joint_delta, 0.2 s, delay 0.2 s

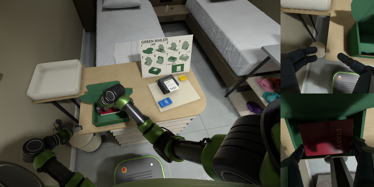R joints -36 13 97 28 -80 125, 476 121 113, 12 0 -99, 1 -100 0, 120, tips 0 -68 146, 12 68 147, -12 69 147. L joints 47 -20 125 53 -103 43, 398 347 125, 64 7 -76, 4 -100 -6, 46, tips 0 33 130, 12 -31 130, -12 -31 131. Torso joints 693. Base. Head -10 58. Camera 100 -10 864, 52 -9 -85, -17 -98 0

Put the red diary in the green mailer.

R500491454506549473485t500524504i500480504m500478504 L500500500500500500501t500500500i500500500m500500500 B500500500 E501500
